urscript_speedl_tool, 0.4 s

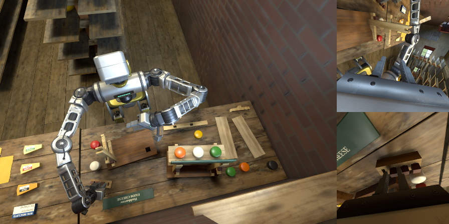R -346 1058 31, 8 90 42, -99 4 11, 24. L -146 759 283, -84 53 -6, -53 -85 -4, 39. Base. Camera 1119, 4 90 43, 100 -4 0

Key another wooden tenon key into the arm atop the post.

speedl(in_tool([0.007, 0.000, 0.017, -0.07, 0.01, -0.01]), a=5) # right
rq_move(199) # right
speedl(in_tool([0.000, 0.000, 0.000, 0.00, 0.00, 0.00]), a=5) # left
rq_move(165) # left
set_base([0.000, 0.000, 0.000])
